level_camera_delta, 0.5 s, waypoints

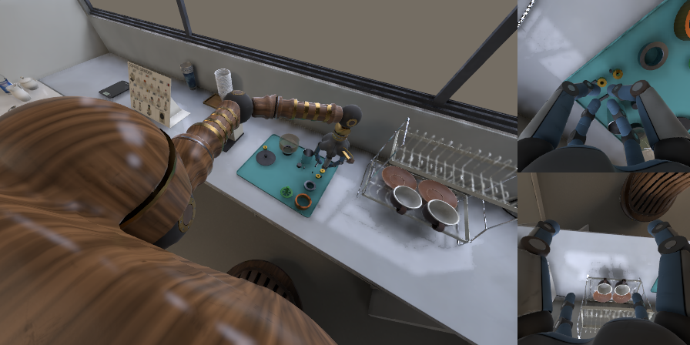R 572 353 -72, 0 100 0, -30 0 95, 195, tips 0 -110 179, 109 0 179, 0 109 179, -109 0 179. L 335 691 539, -1 100 0, -45 -1 -89, 24, tips 0 22 178, 22 0 178, 0 -22 179, -22 0 179. Base. Camera 1655, 0 82 57, 100 0 0

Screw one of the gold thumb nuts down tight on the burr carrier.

R499500500m500500500r500500500 L505514498500499499501t500500500i500500500m500500500r500500500 B500500500
